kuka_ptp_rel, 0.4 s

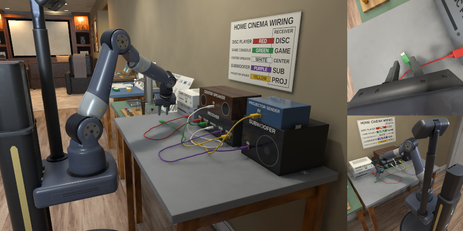R joints -23 32 85 31 54 -79, 488 282 64, 4 47 -88, 100 -10 0, 33. Torso joints 378. Base. Camera 31 -1000 420, 36 89 -26, 93 -38 -1

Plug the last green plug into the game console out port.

PTP_REL {A1 0.25, A2 1.00, A3 -0.47, A4 1.01, A5 0.73, A6 -3.27}
